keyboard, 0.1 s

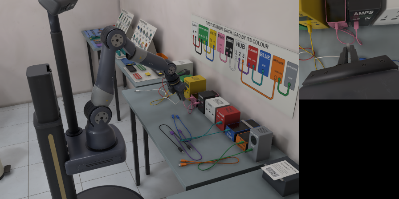R 146 751 1509, 35 91 23, 56 0 -83, 11. Base. Camera 1638, -2 45 89, 100 4 0

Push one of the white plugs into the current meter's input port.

> d14 f2 s10 e4 x11
